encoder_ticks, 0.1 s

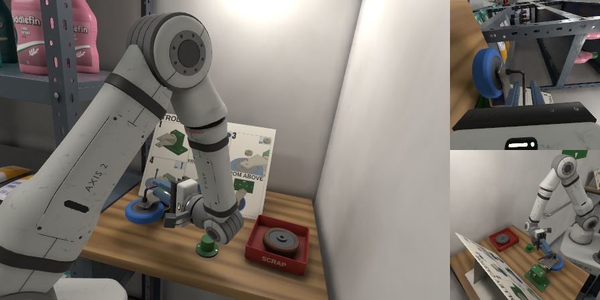R joints -36 30 133 80 93 -73, 201 376 129, -73 68 0, 0 0 100, 22. Torso joints 423. Base. Camera 290 -273 469, 11 94 -32, 99 -9 10
1635,2386,3561,2955,3106,1220,22,423,0,0,2048

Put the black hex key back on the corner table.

1622,2384,3563,2966,3101,1220,22,423,0,0,2048
